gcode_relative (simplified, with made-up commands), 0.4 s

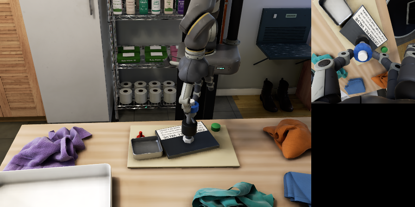R 568 -36 192, -3 1 -100, -94 35 3, 44, tips 0 -36 175, 30 114 166, 0 32 177, -30 116 164. Camera 1445 -56 749, -83 -10 -54, -12 99 1

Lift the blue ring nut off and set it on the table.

G91 G1 X0.1 Y-1.2 Z-0.5 A0.0 B0.0 C42.1 S29.5
M100 (thumb) 0.0 1.4 -0.4
M100 (index) 0.0 -3.4 2.0
M100 (middle) 0.0 -1.8 -0.4
M100 (ring) 0.0 -9.4 6.1
